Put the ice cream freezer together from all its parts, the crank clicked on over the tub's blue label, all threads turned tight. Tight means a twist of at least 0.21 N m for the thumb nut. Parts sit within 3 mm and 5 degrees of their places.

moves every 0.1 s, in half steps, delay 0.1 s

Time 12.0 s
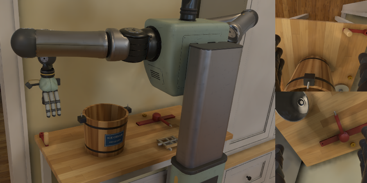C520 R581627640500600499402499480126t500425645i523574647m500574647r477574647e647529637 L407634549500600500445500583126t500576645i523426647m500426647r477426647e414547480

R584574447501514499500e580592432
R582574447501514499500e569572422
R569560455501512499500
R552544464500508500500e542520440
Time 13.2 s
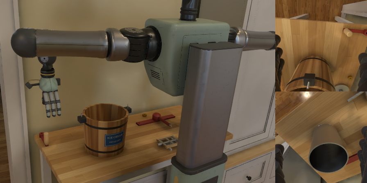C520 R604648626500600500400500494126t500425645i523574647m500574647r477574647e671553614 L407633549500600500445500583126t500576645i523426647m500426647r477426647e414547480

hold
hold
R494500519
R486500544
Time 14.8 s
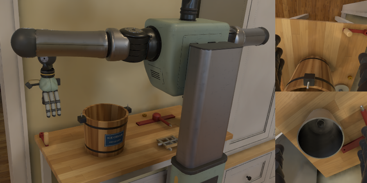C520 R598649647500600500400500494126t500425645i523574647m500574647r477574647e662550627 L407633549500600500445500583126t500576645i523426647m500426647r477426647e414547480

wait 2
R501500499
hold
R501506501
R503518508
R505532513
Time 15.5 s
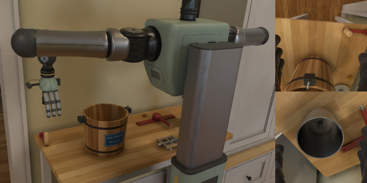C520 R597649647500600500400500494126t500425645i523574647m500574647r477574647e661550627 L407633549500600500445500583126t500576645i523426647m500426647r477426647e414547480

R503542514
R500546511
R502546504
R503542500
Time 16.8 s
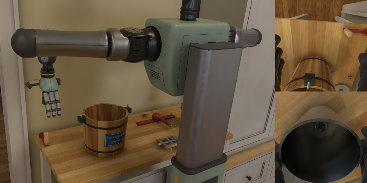C520 R598668651500600500400500494126t500424645i523572647m500572647r477572647e655553633 L407633549500600500445500583126t500576645i523426647m500426647r477426647e414547480

Ri500495500m500495500r500495500
hold
Ri500496500m500496500r500496500
Ri500496500m500496500r500496500
Ri500496500m500496500r500496500
Ri500496500m500496500r500496500
Ri500496499m500496499r500496499
Ri500496499m500496499r500496499
Ri500496500m500496500r500496500
Ri500495500m500495500r500495500
Ri500494500m500499500r500494500
Ri500495500r500495500
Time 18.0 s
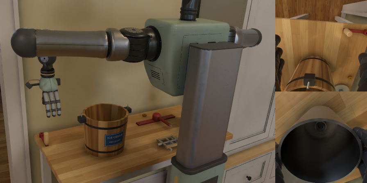C520 R598668651500600500400500494119t500423644i523557646m500560646r477556646e655553633 L407633549500600500445500583126t500576645i523426647m500426647r477426647e414547480

Ri500495500r500495500
Ri500499500m500498500r500499500
Rt500512505i500494501m500493502r500495501
Rt500524507i500489501m500487502r500489501
Rt500532508i500484501m500483502r500484501
R501490499t500528506i500483500
R501476499t500524505i500481500m500481501r500482500
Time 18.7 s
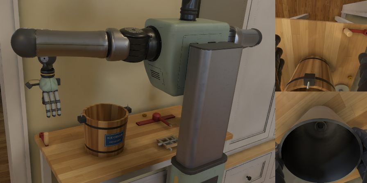C520 R598668651500600500400500494112t500430647i523556646m500560647r477555647e656553633 L407633549500600500445500583126t500576645i523426647m500426647r477426647e414547480

R497454497m500480501
R495432493
R481410485
R461396475
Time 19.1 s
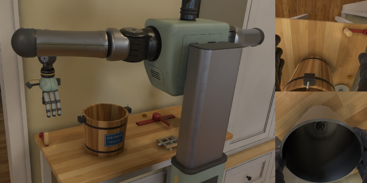C520 R597659651500600500400500494109t500434648i523556646m500560647r477555647e658552630 L407633549500600500445500583126t500576645i523426647m500426647r477426647e414547480

R439398463
R423410453
R410422450e427458561
R405434444e405432567
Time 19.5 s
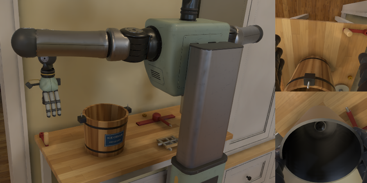C520 R585639644500600500400500494109t500434648i523556646m500560647r477555647e654548634 L407633549500600500445500583126t500576645i523426647m500426647r477426647e414547480

R402444441t500519504e385414562
R401450439e377420553
R401452439e368418536
R400454437e366424523
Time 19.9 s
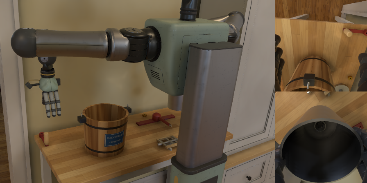C520 R564627632500600501400501494108t500434647i523556647m500560647r477555647e630532648 L407634549500600500445500583126t500576645i523426647m500426647r477426647e414547480

R401456439e370440511
R400456440e378452502
R399454439e378458490
R402454441e386464482
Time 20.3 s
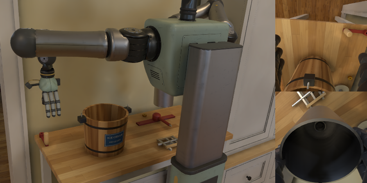C520 R542617619501600501400501494108t500434647i523556647m500560647r477555647e601517650 L407634549500600500445500583126t500576645i523426647m500426647r477426647e414547480

R403456440e391468473
R401454439e397470464
R403454440t500518504i500480500m500480501r500481500e404474460
R403456440e408474453
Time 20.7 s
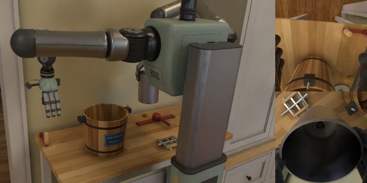C520 R519608606501600501400501494108t500434647i523556647m500560647r477555647e575509644 L407634549500600500445500583126t500576645i523426647m500426647r477426647e414547480

R403456440e410478447
R402458441499500501500e414482442
R400462440e414486434
R401470439e417492428
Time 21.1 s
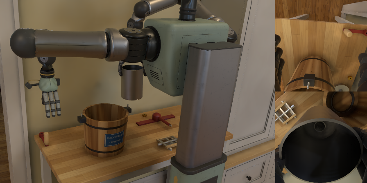C520 R497599594501600500400501494108t500433647i523555647m500559647r477554647e555504632 L407634549500600500445500583126t500576645i523426647m500426647r477426647e414547480

R404490441t500517504m500480501e418504427
R407518444e417520425
R433544460e434534447
R467558480e457540476
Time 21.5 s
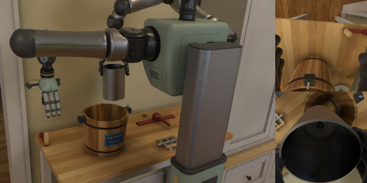C520 R475598581501600500400501494109t500433647i523555647m500559647r477554647e537505616 L407634549500600500445500583126t500576645i523426647m500426647r477426647e414547480

R494548495e480530498
R506520503e493514502
Re499504501
hold
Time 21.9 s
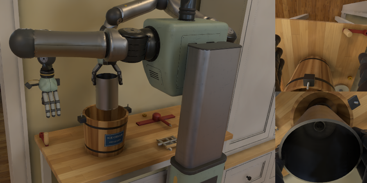C520 R470608579501600500400501494109t500433647i523555647m500559647r477554647e531511613 L407634549500600500445500583126t500576645i523426647m500426647r477426647e414547480

R503496497
hold
R503500500
R504522504500500503500
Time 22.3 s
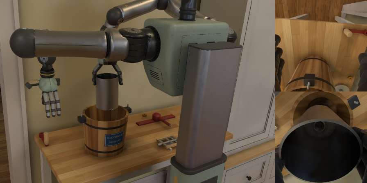C520 R470608578500600500400500494109t500433647i523555647m500559647r477554647e531512614 L407634549500600500445500583126t500576645i523426647m500426647r477426647e414547480

R503548506
R502574510502500504500t500517504i500480500r500482500e483540503
R499588510503500506500
R502596507
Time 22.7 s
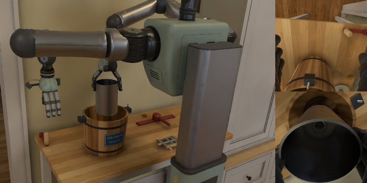C520 R469619580498600501400498494109t500432647i523555647m500559647r477553647e529517615 L407634549500600500445500583126t500576645i523426647m500426647r477426647e414547480

R503598503
R501598501500500503500
R503596500e485586505
R503592500e490602507
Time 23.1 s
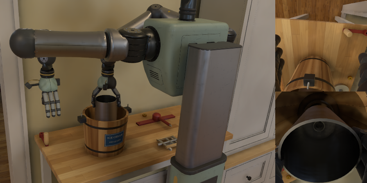C520 R469641581497600501400497494109t500432646i523554647m500558647r477553647e525532616 L407634549500600500445500583126t500576645i523426647m500426647r477426647e414547480

R504586501e494598503 Le500498503
R504564501e496578499
R504542498e503558500
R503524497e501542499
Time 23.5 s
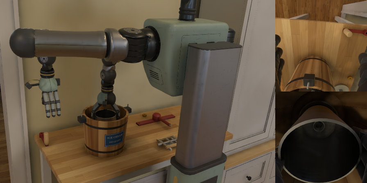C520 R469660581497600502400497494109t500432646i523554647m500558647r477553647e524552617 L407634549500600500445500583126t500576645i523426647m500426647r477426647e414546480

R504514498e501530499
R503504500
Rt500517505i500482500
hold
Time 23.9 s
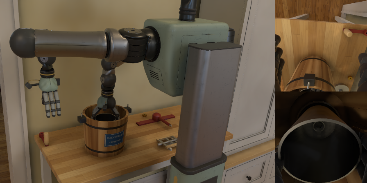C520 R469665581496600502400496494109t500432646i523554647m500558647r477553647e524558618 L407633549500600500445500583126t500576645i523426647m500426647r477426647e414547480

hold
Rt500509503i500491501m500491501r500492501
Rt500501500i500501500m500501500r500501500
Rt500501500
Rt500501500i500501500m500501500r500501500
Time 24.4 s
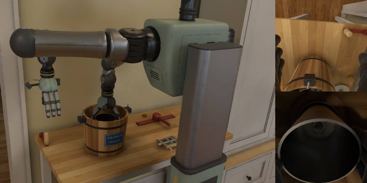C520 R469665581496600502400496494112t500429646i523555647m500559647r477554647e524558618 L407634549500600500445500583126t500576645i523426647m500426647r477426647e414547480

Rt500500501
R501494499i500501500m500501500r500501500
R503472497t500496500i500505500m500505500r500505500
R504446498t500496500i500513500m500508500r500513500
R504424501t500496499m500508499r500514499
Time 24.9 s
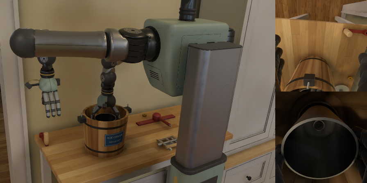C520 R469661581496600502400496494119t500426646i523559647m500563647r477558647e525557618 L407634549500600500445500583126t500576645i523426647m500426647r477426647e414547480

R504410501t500500499r500509499
R504402498t500502500m500502500e503432503
R504410498t500503500e501420496
R504444498t500503500e498444490
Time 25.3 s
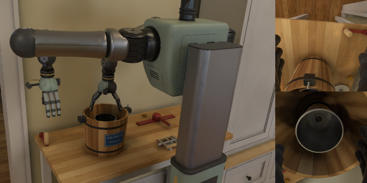C520 R469642581496600502400496494126t500426645i523569647m500570646r477569647e526545621 L407633549500600500445500583126t500576645i523426647m500426647r477426647e414547480

R503480497t500503500
hold
hold
hold
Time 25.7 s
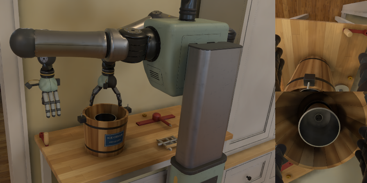C520 R469637581496600502400496494123t500429645i523569647m500570647r477569647e526538620 L407634549500600500445500583126t500576645i523426647m500426647r477426647e414547480

hold
R506498500
hold
hold
hold
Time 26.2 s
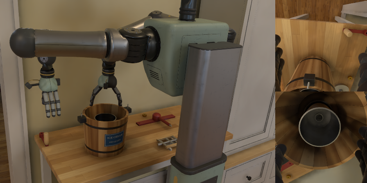C520 R469637581496600502400496494123t500429645i523569647m500570647r477569647e527538620 L407634549500600500445500583126t500576645i523426647m500426647r477426647e414547480

R506472500500486500500t500502500i500498500m500497500r500498500
R516446501500470500500t500504501m500498501r500497501
R548444507501456499500t500500499i500500499m500499500r500499500e532450527
R584458512501446499500t500501500i500499500m500499500r500499500e548430534
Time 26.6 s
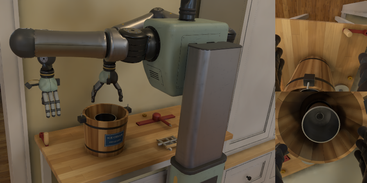C520 R471630581496600501402496479119t500431646i523568647m500568647r477567647e528534622 L407634549500600500445500583126t500576645i523426647m500426647r477426647e414547480

R605486519501440499500t500506502i500497501m500496501r500496501e557448545
R613516520500440497500t500500499i500499500m500501500r500501500e556480549
R615536520500440497500t500504501i500497501m500498501r500498501e553502549
R608542519500442497500t500498498i500501499m500501499r500501499e548508542
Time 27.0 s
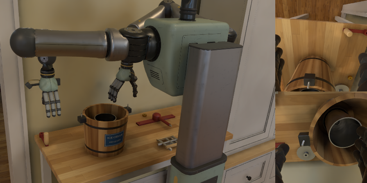C520 R494629585497600500421497439115t500433646i523566647m500567647r477566647e540524631 L407633549500600500445500583126t500576645i523426647m500426647r477426647e414546480

R608548519500440497500t500498499e548520542
R605548519501442499500e550532546
R608550519501440499500i500501500r500501500e548534539
R610552517501440499500
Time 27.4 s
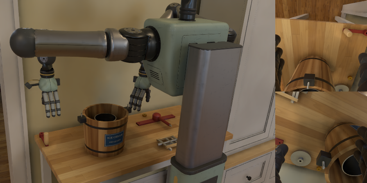C520 R517640589498600499455498410117t500432645i523567646m500567647r477566647e551528641 L407633549500600500445500583126t500576645i523426647m500426647r477426647e414546480

R607552517501440499500
R604550517501440499500
R604556517501440499500
R598560518503442500500e592594539
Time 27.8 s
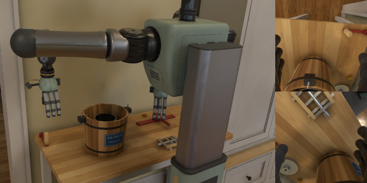C520 R540651593499600499500499400117t500432645i523567647m500567647r477567647e562536648 L407633549500600500445500583126t500576645i523426647m500426647r477426647e414547480

R594570516503440500500e629632540
R585576514503442500500e641634519
R560572512503450500500e610604499
R528558505503464500500e565572489
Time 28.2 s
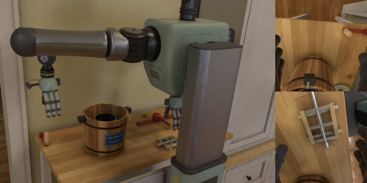C520 R559667596500600499542499409117t500432645i523567647m500567647r477567647e588561655 L407633549500600500445500583126t500576645i523426647m500426647r477426647e414546480

R508534500501480499500e531540493
R501510499e510512498
R500500500e503500500
Re501498501
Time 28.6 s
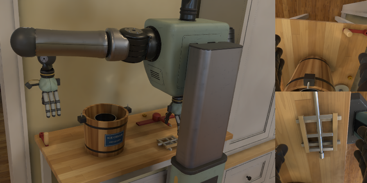C520 R561673596501600500553500415117t500432645i523567647m500567647r477567647e597571653 L407634549500600500445500583126t500576645i523426647m500426647r477426647e414546480

hold
hold
R497512497
R493528496
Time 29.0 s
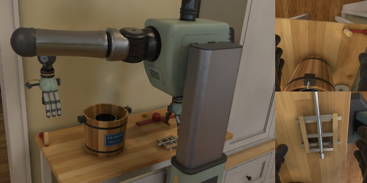C520 R561673596500600500553500415117t500432645i523567647m500567647r477567647e597570653 L407633549500600500445500583126t500576645i523426647m500426647r477426647e414546480

R490542496
R490550496
R491552495
R493548496
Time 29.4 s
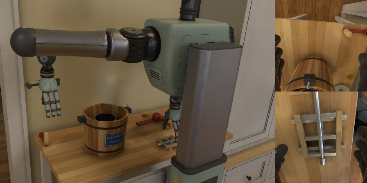C520 R558683595501600500553499415117t500432645i523567647m500567647r477567647e595577652 L407634549500600500445500583126t500576645i523426647m500426647r477426647e414546480

R496544499
R500536500
R503526500
R503514500
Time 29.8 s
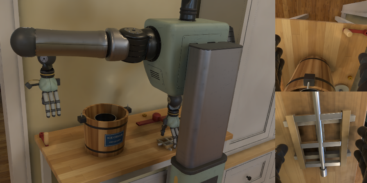C520 R557692595501600500553500415117t500432645i523567647m500567647r477567647e595583649 L407634549500600500445500583126t500576645i523426647m500426647r477426647e414546480

R503506500e511508497
Re513506498
hold
hold
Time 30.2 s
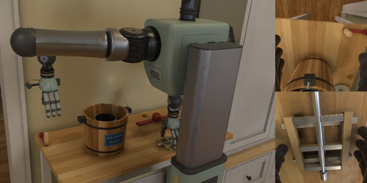C520 R557694595501600500553500415117t500432645i523567647m500567647r477567647e596584648 L407634549500600500445500583126t500576645i523426647m500426647r477426647e414546480

R501500499
hold
R501500499
R501500499
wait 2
Rt500504500i500497500m500496500r500497500 Lt500496500i500504500m500504500r500504500
Rt500505500i500495500m500495500r500495500 Lt500493500i500507500m500507500r500507500
Rt500505500m500495500 Lt500490500i500509500m500509500r500509500
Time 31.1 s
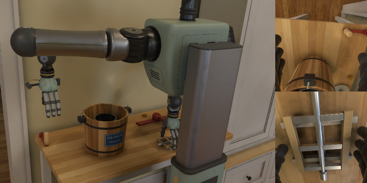C520 R557694595500600500553500415113t500434645i523566647m500565647r477565647e596585648 L407634549500600500445500583126t500573645i523429647m500429647r477429647e414546480

Ri500496500m500495500r500496500 Lt500490500i500510500m500510500r500510500
Rt500502500i500496500m500495500r500496500 Lt500491500i500510500m500510500r500510500
Rt500502500i500495500m500495500r500496500 Lt500492500i500511500m500511500r500511500
Rt500503500i500495500m500495500r500496500 Lt500494500i500511500m500511500r500511500
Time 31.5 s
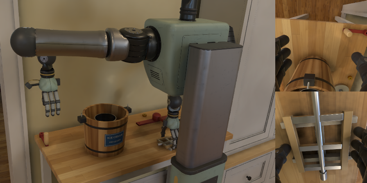C520 R557694595501600500553500415103t500438645i523560647m500558647r477560647e596585648 L407634549500600500445500583103t500562646i523441647m500441647r477441647e414546480

Rt500503500i500495500m500495500r500496500 Lt500494500i500511500m500511500r500511500
Rt500503500i500495500m500495500r500495500 Lt500493500i500511500m500511500r500511500
Rt500503500i500495500m500495500r500495500 Lt500492499i500511500m500511500r500511500
Rt500504500i500495500m500499500r500495500 Lt500491499i500511500m500511500r500511500
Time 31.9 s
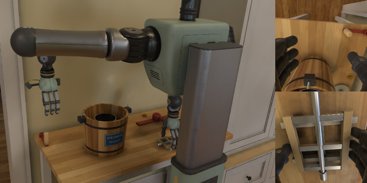C520 R557694595501600500553500415095t500441645i523554647m500553646r477555647e596585648 L407634549500600500445500583083t500555646i523455647m500455647r477455647e414546480

Rt500499500i500495500r500495500 Lt500491500i500512500m500512500r500512500
Ri500501500r500495500 Lt500490500i500512500m500512500r500512500
Rt500505500i500498500m500497500r500498500 Lt500490500i500505500m500505500r500505500
Rt500516501i500494501m500492501r500495501 Lt500490500i500505500m500505500r500505500
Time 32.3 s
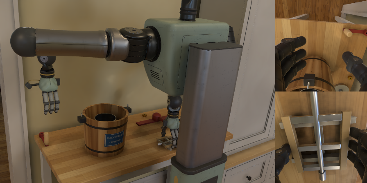C520 R557694595500600500553500415095t500440645i523552647m500553646r477552646e596585648 L407634549500600500445500583059t500545645i523468647m500468647r477468647e414546480

Rt500525500i500488501m500488501r500491501 Lt500490500
R501500499t500525499i500487500m500488500r500488500 Lt500489500
Rt500525499i500486500m500486500r500487500 Lt500497499i500503499m500503499r500503499
Rr500486500 Lt500491498i500506499m500506499r500506499
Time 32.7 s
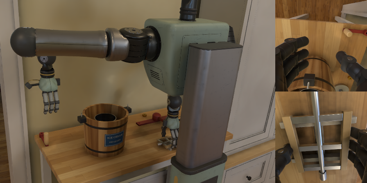C520 R557694595501600500553500415090t500444645i523552647m500552647r477552647e596585648 L407634549500600500445500583045t500534645i523471647m500471647r477471647e414546480

Lt500498500i500501500m500501500r500501500
R503492500503504500500r500487500 Lt500496500i500501500m500501500r500501500
R501480499504512496500 Lt500499500i500498500m500498500r500498500
R500464497504522490500 Lt500499500i500498500m500498500r500498500
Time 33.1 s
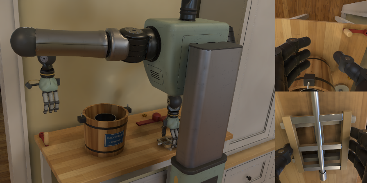C520 R557693595501600501551500414090t500444645i523552647m500552647r477552647e596585648 L407634549500600500445500583038t500530645i523474646m500474646r477474646e414546480

R500448497506534484500
R497430497508546480500e411464505
R496412499507556471500e386424509
R496402502506564467500e390394507
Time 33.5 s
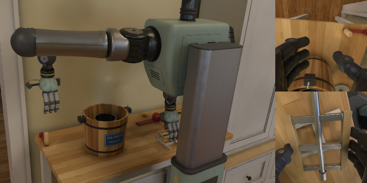C520 R557680595514599503524499403090t500444645i523552647m500552647r477552647e583581649 L407634549500600500445500583039t500529645i523472646m500472646r477472646e414546480

R493400502503566465500e414380505
R487402502497566465500e445378503
R482404502492566465500e475390504
R473406502487566467500e497406503
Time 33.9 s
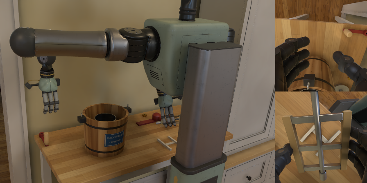C520 R554659595538592490475500403090t500444645i523552647m500552647r477552647e565557650 L407634549500600500445500583039t500529645i523472646m500472646r477472646e414546480

R463408501485566469500e517434508
R453414500479566472500e532464510 L516492504
R446420502475568474500 L537482510
R438426502472568477500 L563468520
